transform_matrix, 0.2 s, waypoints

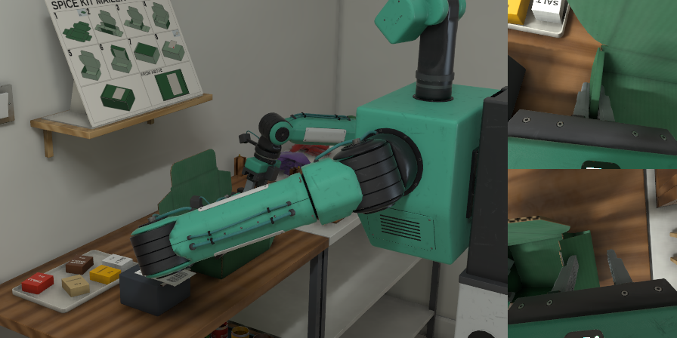R 597 -169 921, 25 17 -95, 0 -98 -18, 46. L 594 99 845, 66 0 -75, 0 -100 0, 9. Base. Camera -468 1474 1652, 51 -80 -31, -84 -54 1
right matrix: 0.969 -0.001 0.247 0.597 -0.045 -0.984 0.172 -0.169 0.243 -0.177 -0.954 0.921; gripper: 0.046
left matrix: 0.750 0.000 0.662 0.594 0.002 -1.000 -0.002 0.099 0.662 0.003 -0.750 0.845; gripper: 0.009
base: 0.000 0.000 0.000

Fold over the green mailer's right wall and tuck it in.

right matrix: 0.967 -0.009 0.254 0.597 -0.105 -0.924 0.368 -0.132 0.232 -0.382 -0.895 0.905; gripper: 0.062
left matrix: 0.732 -0.002 0.681 0.595 0.008 -1.000 -0.011 0.096 0.681 0.013 -0.732 0.841; gripper: 0.007
